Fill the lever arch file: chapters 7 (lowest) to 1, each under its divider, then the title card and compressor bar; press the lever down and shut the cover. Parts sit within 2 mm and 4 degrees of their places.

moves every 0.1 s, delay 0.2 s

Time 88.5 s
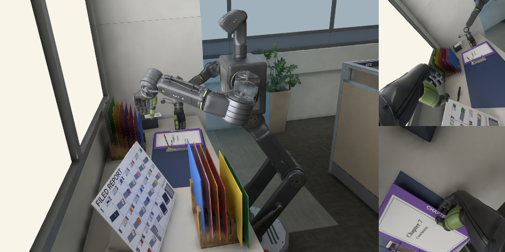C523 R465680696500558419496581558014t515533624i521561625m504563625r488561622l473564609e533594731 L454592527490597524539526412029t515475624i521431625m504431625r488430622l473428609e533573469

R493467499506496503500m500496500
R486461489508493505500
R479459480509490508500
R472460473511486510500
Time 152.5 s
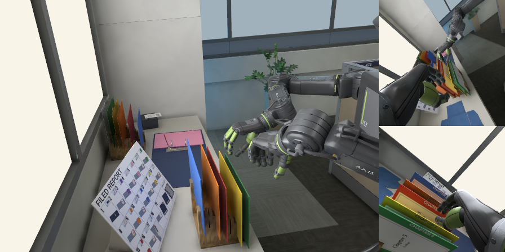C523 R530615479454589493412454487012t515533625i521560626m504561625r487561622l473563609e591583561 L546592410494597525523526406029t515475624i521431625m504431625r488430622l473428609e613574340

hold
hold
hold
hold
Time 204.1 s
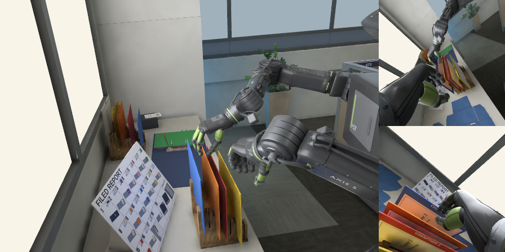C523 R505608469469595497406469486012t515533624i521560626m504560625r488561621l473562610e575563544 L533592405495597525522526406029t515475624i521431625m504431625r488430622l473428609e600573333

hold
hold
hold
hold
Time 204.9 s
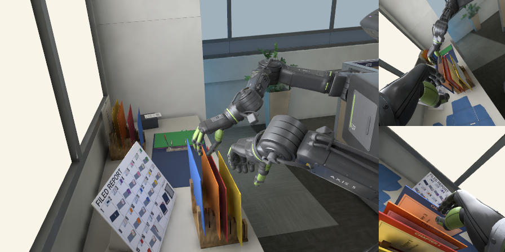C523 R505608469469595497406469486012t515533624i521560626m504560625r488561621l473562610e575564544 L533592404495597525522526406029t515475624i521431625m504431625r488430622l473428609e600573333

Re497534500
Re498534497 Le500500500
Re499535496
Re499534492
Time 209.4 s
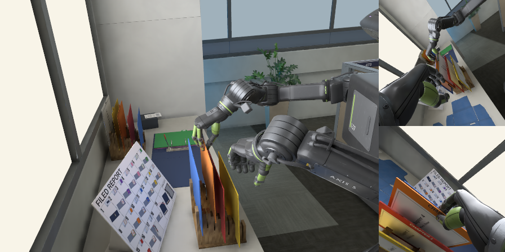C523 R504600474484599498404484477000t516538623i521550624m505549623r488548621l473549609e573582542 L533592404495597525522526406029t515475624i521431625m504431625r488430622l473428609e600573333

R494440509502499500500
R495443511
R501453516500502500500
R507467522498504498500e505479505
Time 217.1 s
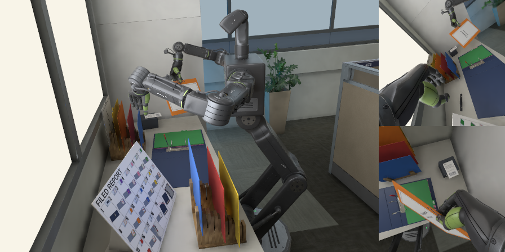C523 R474609705533574441438564545000t515536624i520548624m505548622r488547620l473549609e546579732 L447592538493597525527526407029t515475624i521431625m504431625r488430622l473428609e518573471

R497531495487509493500t503536481m500496498r500498499
R497536493486510491500
R496538493485511491500
R496538493485511491500
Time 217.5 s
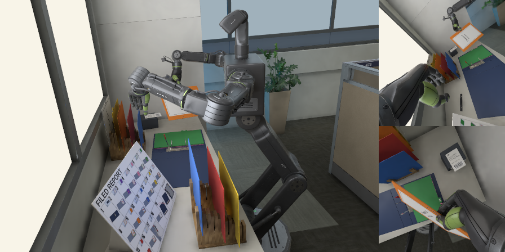C523 R472624702532555422453580537000t515536624i520548624m505548622r488547620l473549609e545582732 L447592538493597525527526407029t515475624i521431625m504431625r488430622l473428609e518573471

R496538493485511491500
R496539492485511491500
R496539491485511491500
R497539491485511491500
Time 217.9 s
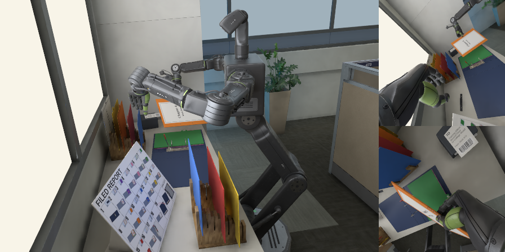C523 R469640699523531408469592523000t515536624i520548624m505548622r487547620l473549609e542589731 L447592538493597525527526407029t515475624i521431625m504431625r488430622l473428609e518573471

R497538492485511491500
R497536492486510491500
R498533492487509492500e487523489
R499528493489508494500e488520490
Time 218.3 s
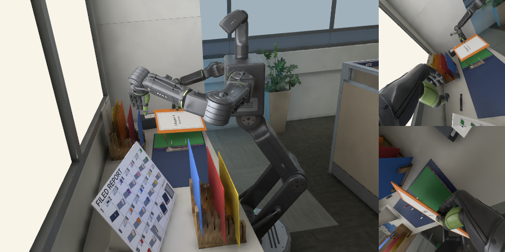C523 R466656695511507401484599505000t514536624i520548624m505548622r487547620l473549609e536599727 L447592538493597525527526407029t515475624i521431625m504431625r488430622l473428609e518573471

R499522494491507495500e490517491
R499515495493504496500
R500509497496503498500
R501503498498501499500
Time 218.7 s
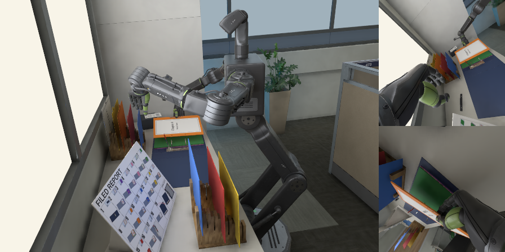C523 R465664693503495400491599495000t514536624i520548624m505548622r487547620l473549609e532607723 L447592538493597525527526407029t515475624i521431625m504431625r488430622l473428609e518574470

hold
hold
hold
hold
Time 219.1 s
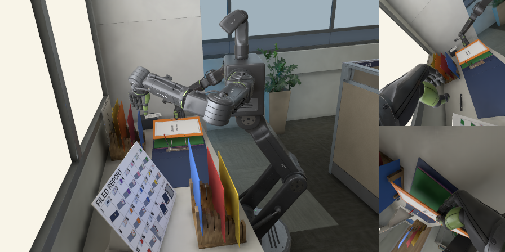C523 R465665693502493400492599493000t514536624i520548624m505548622r487547620l473549609e531608722 L447592538493597525527526407029t515475624i521431625m504431625r488430622l473428609e518573470

hold
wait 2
R501500499i499478487m500497499
R501501498499501500500
R501503496
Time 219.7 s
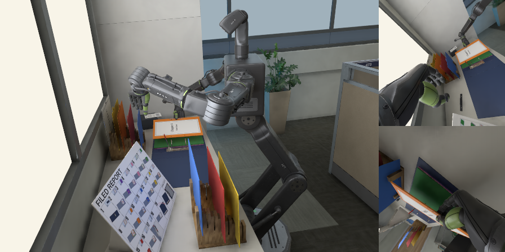C523 R465665693502493400492599493000t514536624i520548624m505548622r487547620l473549609e531608722 L447592538493597525527526407029t515475624i521431625m504431625r488430622l473428609e518573471

R502504495499500499500
R502505494499500499500
R502505495499501499500
R502504496
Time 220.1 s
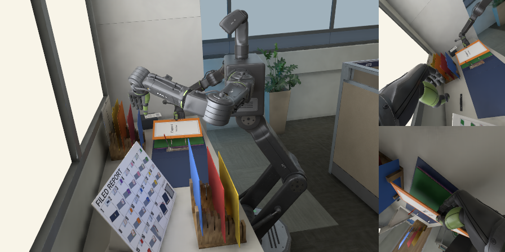C523 R465667691502492400493599492000t514536624i520548624m504549622r487547620l473549609e531609722 L447592538493597525527526407029t515475624i521431625m504431625r488430622l473428609e518573471

R501503497499500499500
R501504498
R501507500
R501509501
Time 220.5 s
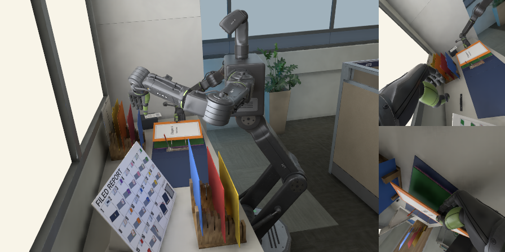C523 R465669690501492400494599491000t514536624i520548624m504549622r487547620l473549609e531611721 L447592538493597525527526407029t515475624i521431625m504431625r488430622l473428609e518573471

R501508501
R501505500505500501500 L501499500
R501503500511500501500
R501502501517500501500
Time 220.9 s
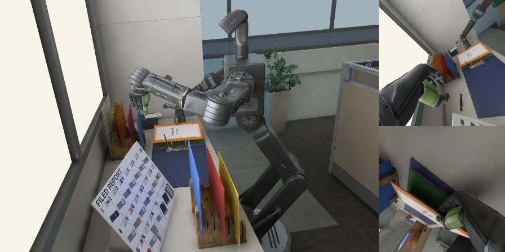C523 R465673690501492400494599492000t514536624i520548624m504548622r487547620l473549609e530612720 L447592538493597525527526407029t515475624i521431625m504431625r488430622l473428609e518574471

R500502501520500501500
R500502501521501501500
R501503501522501500500
R501503500522500500500
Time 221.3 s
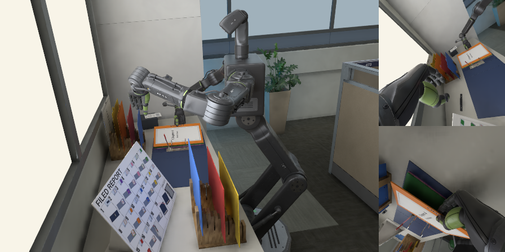C523 R465676690501518402493598518000t514537624i520548624m504549623r487548621l473549609e534605725 L447592538493597525527526407029t515475624i521431625m504431625r488430622l473428609e518573471

R500502499521500501500
R500502499518500501500l501498499
R501501499514500500500
R501501499508501499500i498477486m500495497r502495498l502495498
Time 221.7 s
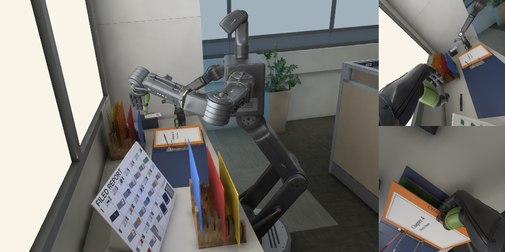C523 R465678690500547412492588547000t514537624i520549624m504550623r487549621l472552610e536599727 L447592538493597525527526407029t515475624i521431625m504431625r488430622l473428609e517573471

R501500499504501499500
hold
hold
R502500500
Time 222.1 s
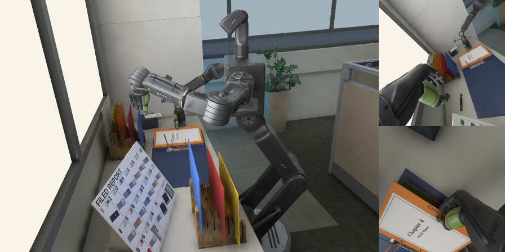C523 R465679690499556417493583555000t514537624i521549624m504550624r488550622l472553610e536599727 L447592538493597525527526407029t515475624i521431625m504431625r488430622l473428609e517573471

R503500500501501499500t502527488i498482490m501497498r500497498l502496499
Rt500510497i499494497m500499499r500499499l501498499
R502499500t500499500i500501500m500501500r500501500l500501500
Rt500497500i500503500m499503500r500503500l500502500
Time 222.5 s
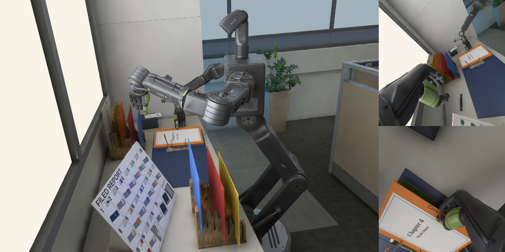C523 R466679690499555417493583555000t514537624i521550625m504551624r488551622l472554610e537599727 L447592538493597525527526407029t515475624i521431625m504431625r488430622l473428609e517573471

Rt500495500i500504500m500505500r500505500l502500499
Ri500508500m500508500r500508500l500508499
Rt501497500i500508500m500507501r500508500l500508499
Rt501501500m500507502
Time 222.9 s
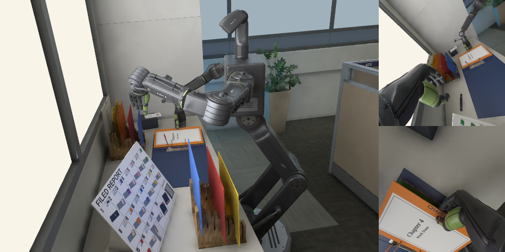C523 R466679690499556417494583556008t514532624i521555625m504555623r488556622l474557610e536598727 L447592538493597525527526407029t515475624i521431625m504431625r488430622l473428609e517573471

R501499503i500502501m501506503l500505499
R500494518502500500500m501505502l500501499
R499487532505500501500l500499500
R498478525505500502500m500499500
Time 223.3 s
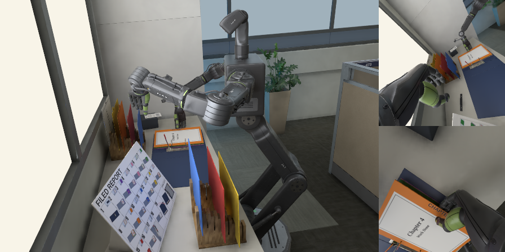C523 R466679692499556417494582556013t515532624i521561625m504561625r488560622l473565609e537598728 L447592538493597525527526407029t515475624i521431625m504431625r488430622l473428609e518574471

R497471509505498502500t500501501
R492465496506495504500l500499500
R487463490508491507500m500498500
R482465484510487510500e493491500
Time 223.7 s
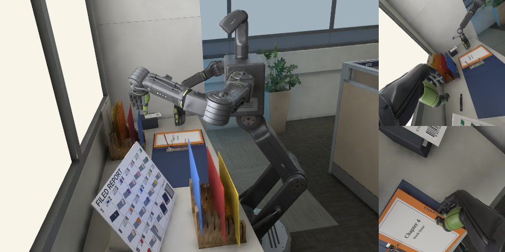C523 R464667700500564423489576564013t515533625i521560626m504561626r488561622l473564609e539593729 L447592539493597525527526407029t515475624i521431625m504431625r488430622l473428609e517573471

R477467480511485512500e487493498
R475468477511484514500
R474469476511483514500
R473469476512482514500
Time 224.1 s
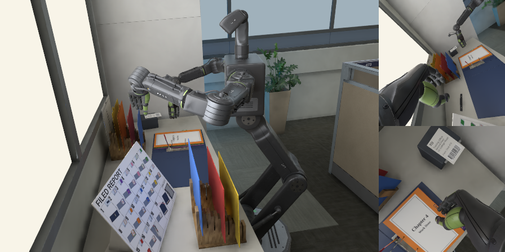C523 R455654692503576435463561570011t515534625i521560626m504560626r488561622l473563609e535590729 L447592538493597525527526407029t515475624i521431625m504431625r488430622l473428609e517574471

R471469475512482514500
R468469474511482514500
R465469473511483515500
R464470473511483515500
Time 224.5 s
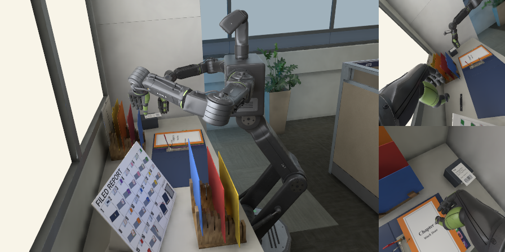C523 R441641682502587451434538565011t515534625i521560626m504560626r488561622l473563609e526590726 L447592538493597525527526407029t515475624i521431625m504431625r488430622l473428609e517574471

R463470472512482514500
R462469472512482514500
R462470472511483515500
R464471472511483515500e473491481
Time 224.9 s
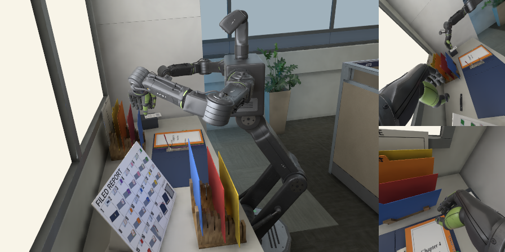C523 R427630673495593465416515552011t515534625i521560626m504560626r488561622l473563609e512590719 L447592538493597525527526407029t515475624i521431625m504431625r488430622l473428609e518574471

R466473471512483515500e475490481
R469475470512483515500e477494480
R472478468512483515500
R474480466512484516500
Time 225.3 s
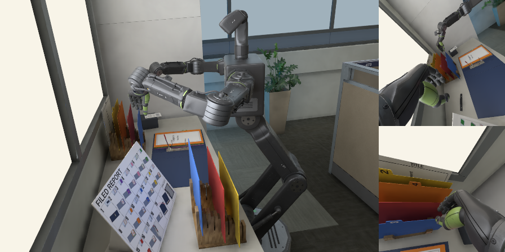C523 R408617659480596481404485525011t515534625i521560626m504560626r488561622l473563609e501586710 L447592538493597525527526407029t515475624i521431625m504431625r488430622l473428609e518574471

R476483466512485516500
R479485470510486514500
R483488475508488511500
R488491483506492508500
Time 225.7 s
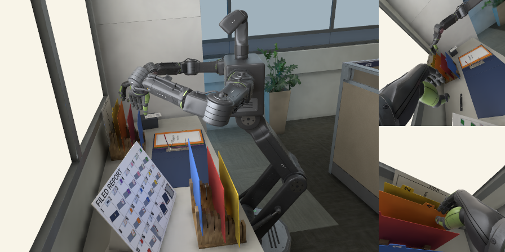C523 R397610647465593491406465501011t515534625i521560626m504560626r488561622l473563609e493586702 L447592538493597525527526407029t515475624i521431625m504431625r488430622l473428609e518574470

R493493490504495506500
R497496496
hold
hold
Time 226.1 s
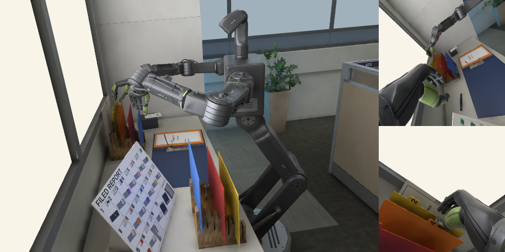C523 R392607640456590495411456487011t515534625i521560626m504560626r488561622l473563609e491585698 L447592538493597525527526407029t515475624i521431625m504431625r488430622l473428609e518574470

hold
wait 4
R501499502
hold
hold
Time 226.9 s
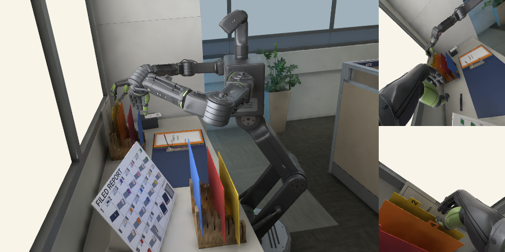C523 R392607640456590494411456488011t515534625i521560626m504560626r488561622l473563609e491585698 L447592538493597525527526407029t515475624i521431625m504431625r488430622l473428609e518574470

hold
R501507502500500501500
R501515503
R501517503499499501500
R501513502e501506500
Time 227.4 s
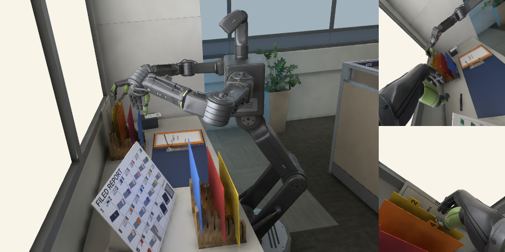C523 R392609641455589494412455487011t515534625i521560626m504560626r488561622l473563609e491588698 L447592538493597525527526407029t515475624i521431625m504431625r488430622l473428609e518574470

R501511501e500504499
R501512501e499504498
R501513501
R502511501t500501500i500494500m500494500r500494500l499495500
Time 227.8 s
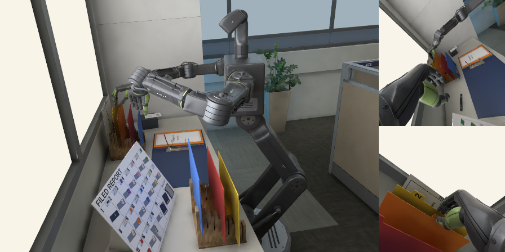C523 R391616641455589493412454487011t515533625i521560626m504560626r488561622l473563609e492590699 L447592538493597525527526407029t515475624i521431625m504431625r488430622l473428609e518573470

R502509501
Ri500494499m500496500r500494500l500495500
Rt500502499i500496499m500499499r500494499l500493500
Rt501513496i500494498m500497498
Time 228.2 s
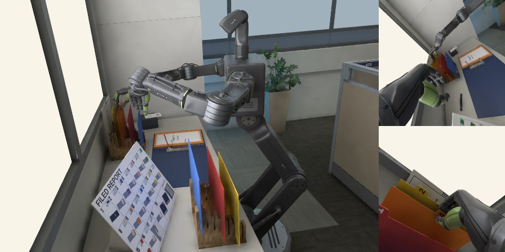C523 R392618641454589493412454487005t515534625i521555626m504555626r488556622l472559609e492592699 L447592538493597525527526407029t515475624i521431625m504431625r488430622l473428609e518573471

Rt502522492i499490496m500496498r500495500l500494500
Rt501516494i499494497m500498499
Rt501515494i499494497m500498499r500497499
Rt502515494i500493497m500497499r501495498
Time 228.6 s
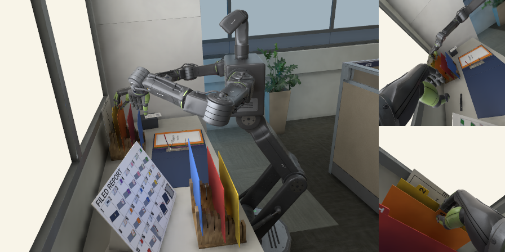C523 R392619641455589493412454487000t515539624i520551624m504552624r487552622l472552609e492592699 L447592538493597525527526407029t515475624i521431625m504431625r488430622l473428609e518573471

Rt502516494i500492497
Rt502517494
R500497501t502518493i499491496m500496498r501495498
R500493501500500499500t502520492
R499485501501500497500
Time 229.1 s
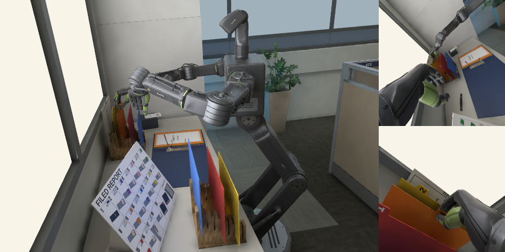C523 R392619641455589493412455487000t515539623i521551624m504552624r488551622l472551609e492592699 L447592538493597525527526407029t515475624i521431625m504431625r488430622l473428609e518573471

R498475501502499494500t502522491i499490496r501495497
R498465500503497489500t502522490m501495497
R499459500504496485500t502523490i500488495m501494497r501494497l500499500
R500452500504495484500t502524489i500487494r501495497
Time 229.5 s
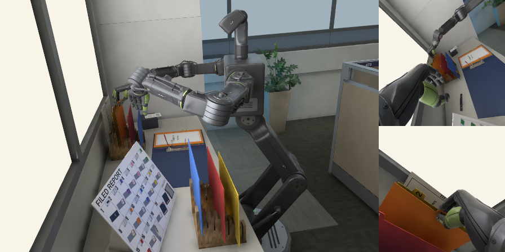C523 R391609641467594496407467483000t516540623i520552625m504552624r488550622l472551609e489584697 L447592538493597525527526407029t515475624i521431625m504431625r488430622l473428609e518573470

R502449500504495485500t502524489i499486494m500493497
R505445500503496489500t502526488i498485493
R509443501502497493500t502527487i499484492r500499499e496464481
R511442503502498496500i502481491m500494497l500499500e501465485
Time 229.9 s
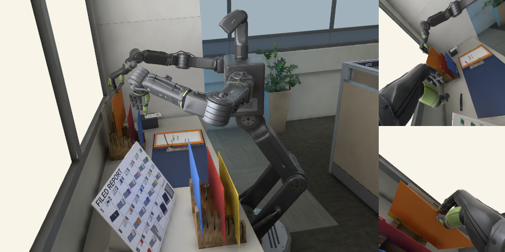C523 R393587641487599498404487475000t516541623i517552625m504550623r489547619l473550609e484568687 L447592538493597525527526407029t515475624i521431625m504431625r488430622l473428609e518573470

R512442503t502528486e502468486
R511449502500499500500t501529485m501492496e501473486
R510457502500499500500t502530485i498481491
R507469502t502531484i499479490
